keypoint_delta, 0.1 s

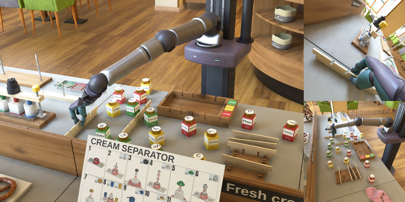R -356 851 1379, 0 100 0, -92 0 40, 1, tips 15 37 124, 24 53 126, 6 53 125, -10 41 64, -21 40 58. Base. Camera 881, -2 48 88, 100 5 0

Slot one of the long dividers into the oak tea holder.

R500484501497500501505500497t501510497i499493497m499494497r500500497l500500499 B500500500
